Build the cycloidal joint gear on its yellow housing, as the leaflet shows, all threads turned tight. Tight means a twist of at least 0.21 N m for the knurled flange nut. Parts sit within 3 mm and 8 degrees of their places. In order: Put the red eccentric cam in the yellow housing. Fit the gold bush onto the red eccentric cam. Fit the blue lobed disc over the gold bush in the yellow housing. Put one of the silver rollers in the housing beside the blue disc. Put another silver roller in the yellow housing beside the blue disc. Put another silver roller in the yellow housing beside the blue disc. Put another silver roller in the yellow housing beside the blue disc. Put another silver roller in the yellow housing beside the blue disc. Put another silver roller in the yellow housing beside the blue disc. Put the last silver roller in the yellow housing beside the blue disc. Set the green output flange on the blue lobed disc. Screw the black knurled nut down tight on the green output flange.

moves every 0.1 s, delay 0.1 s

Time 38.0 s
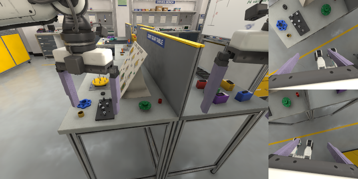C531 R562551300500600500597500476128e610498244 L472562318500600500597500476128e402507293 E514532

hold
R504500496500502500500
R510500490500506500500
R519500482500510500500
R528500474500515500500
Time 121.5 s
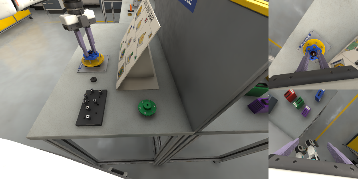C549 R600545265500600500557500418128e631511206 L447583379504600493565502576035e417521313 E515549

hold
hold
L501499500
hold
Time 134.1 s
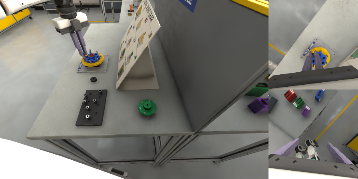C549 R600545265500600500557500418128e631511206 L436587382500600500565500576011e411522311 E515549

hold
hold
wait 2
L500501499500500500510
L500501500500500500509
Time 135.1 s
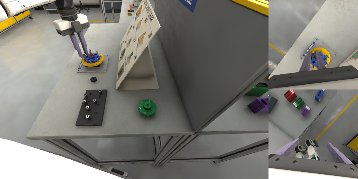C549 R600545265500600500557500418128e631511206 L436588382500600500565500576020e411523311 E515549

L500494500e501493498
L500483499
L504472494
L510466484500499500500
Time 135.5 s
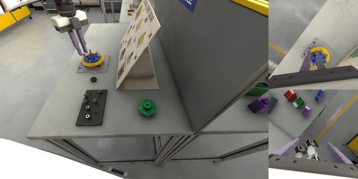C549 R600545265500600500557500418128e631511206 L437581381500600500565500576020e411519310 E515549

L516471470500497500500
L523485457500496500500
L527496449499496500500
L529500447499495500500
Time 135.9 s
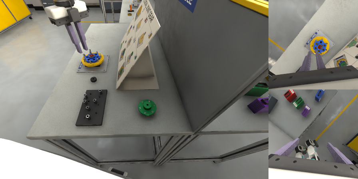C549 R600545265500600500557500418128e631511206 L446573364500600501561500579020e402514303 E515549

L529501446499495500500
L529501446499496499500e488495489
L529501447499495499500
L529502447499495500500
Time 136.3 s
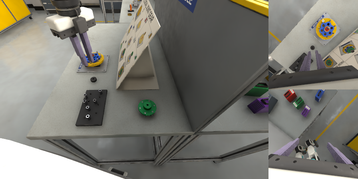C549 R600545266500600500557500418128e631511206 L458574341500600501555499583020e396512298 E515549

L526510453499496500500
L520523464498497499500
L512531478498498499500
L506529490e501506503
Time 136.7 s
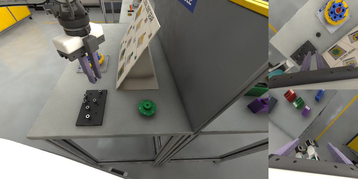C549 R600545265500600500557500418128e631511206 L467582325499600501551500586020e396513299 E515549

L502520497
hold
L500502500
hold
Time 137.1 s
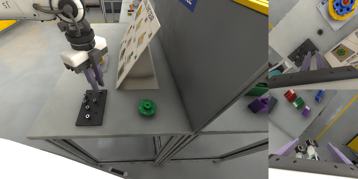C549 R600545265500600500557500418128e631511206 L467587324500600500551500586020e397514300 E515549

hold
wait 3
L500490501500500500522
L499479503
L496471513
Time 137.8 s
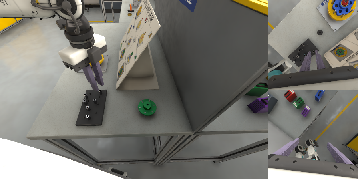C549 R600545265500600500557500418128e631511206 L467582325500600500551500586032e397513299 E515549

L491470525
L486479538
L482490548e507498505
L480497553
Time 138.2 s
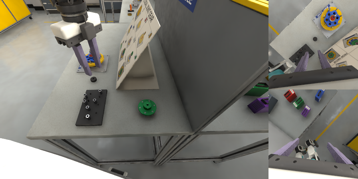C549 R600545265500600500557500418128e631511206 L461573340500600500551500586042e398511300 E515549

L480499554
L480500554
L481499555
L481499554
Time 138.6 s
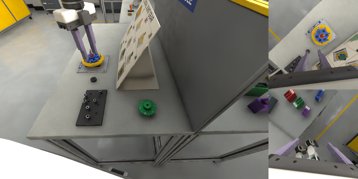C549 R600545266500600500557500418128e631511206 L453573364500600499551501586042e407513306 E515549

L482501549
L488508534
L494513518
L497509508
